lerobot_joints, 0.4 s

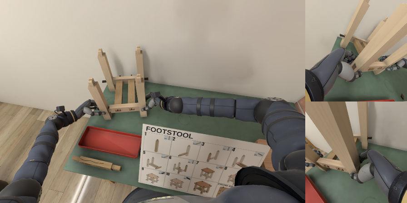R joints 48 42 -85 93 9 -24 118, 557 -72 89, 9 71 -70, 99 -16 -4, 30, tips 15 23 124, 23 68 126, 6 69 125, -10 43 56, -22 42 51. L joints 27 20 -17 51 105 -59 -22, 588 135 83, -17 -91 -37, -98 19 0, 30, tips 16 -24 124, 22 -69 125, 4 -69 125, -12 -69 122, -28 -66 109. Torso joints 754. Base. Head -14 54. Camera 122 -17 717, 58 -14 -80, -24 -97 0
{"right_j1.pos": 47.7, "right_j2.pos": 41.9, "right_j3.pos": -85.2, "right_j4.pos": 93.1, "right_j5.pos": 9.2, "right_j6.pos": -23.7, "right_j7.pos": 118.3, "right_grip.pos": 31, "right_thumb_x.pos": 14.8, "right_thumb_y.pos": 23.4, "right_thumb_z.pos": 124.3, "right_index_x.pos": 23.0, "right_index_y.pos": 68.0, "right_index_z.pos": 125.6, "right_middle_x.pos": 5.6, "right_middle_y.pos": 68.5, "right_middle_z.pos": 125.5, "right_ring_x.pos": -10.3, "right_ring_y.pos": 42.7, "right_ring_z.pos": 56.1, "right_little_x.pos": -22.0, "right_little_y.pos": 41.6, "right_little_z.pos": 50.7, "left_j1.pos": 26.6, "left_j2.pos": 19.7, "left_j3.pos": -17.5, "left_j4.pos": 50.8, "left_j5.pos": 105.1, "left_j6.pos": -58.7, "left_j7.pos": -21.9, "left_grip.pos": 31, "left_thumb_x.pos": 15.8, "left_thumb_y.pos": -24.0, "left_thumb_z.pos": 124.3, "left_index_x.pos": 21.7, "left_index_y.pos": -68.9, "left_index_z.pos": 125.3, "left_middle_x.pos": 3.9, "left_middle_y.pos": -68.9, "left_middle_z.pos": 124.7, "left_ring_x.pos": -12.2, "left_ring_y.pos": -68.7, "left_ring_z.pos": 121.6, "left_little_x.pos": -27.6, "left_little_y.pos": -66.1, "left_little_z.pos": 109.0, "t1.pos": 754.3, "forward.pos": 0.0, "left.pos": 0.0, "turn_left.pos": 0.0, "pan.pos": -13.6, "tilt.pos": 53.6}

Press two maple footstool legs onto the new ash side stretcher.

{"right_j1.pos": 47.8, "right_j2.pos": 42.0, "right_j3.pos": -85.3, "right_j4.pos": 93.2, "right_j5.pos": 9.4, "right_j6.pos": -23.7, "right_j7.pos": 118.3, "right_grip.pos": 16, "right_thumb_x.pos": 20.9, "right_thumb_y.pos": 59.4, "right_thumb_z.pos": 110.3, "right_index_x.pos": 21.0, "right_index_y.pos": 49.0, "right_index_z.pos": 119.5, "right_middle_x.pos": 5.2, "right_middle_y.pos": 52.2, "right_middle_z.pos": 118.3, "right_ring_x.pos": -10.5, "right_ring_y.pos": 42.5, "right_ring_z.pos": 56.0, "right_little_x.pos": -21.4, "right_little_y.pos": 41.1, "right_little_z.pos": 51.0, "left_j1.pos": 26.5, "left_j2.pos": 19.1, "left_j3.pos": -17.7, "left_j4.pos": 50.7, "left_j5.pos": 104.9, "left_j6.pos": -58.3, "left_j7.pos": -21.4, "left_grip.pos": 16, "left_thumb_x.pos": 17.1, "left_thumb_y.pos": -58.4, "left_thumb_z.pos": 111.2, "left_index_x.pos": 20.1, "left_index_y.pos": -50.2, "left_index_z.pos": 119.4, "left_middle_x.pos": 4.3, "left_middle_y.pos": -58.4, "left_middle_z.pos": 121.2, "left_ring_x.pos": -12.5, "left_ring_y.pos": -63.0, "left_ring_z.pos": 119.8, "left_little_x.pos": -27.5, "left_little_y.pos": -65.9, "left_little_z.pos": 109.0, "t1.pos": 754.3, "forward.pos": 0.1, "left.pos": 0.0, "turn_left.pos": 0.0, "pan.pos": -13.6, "tilt.pos": 53.6}
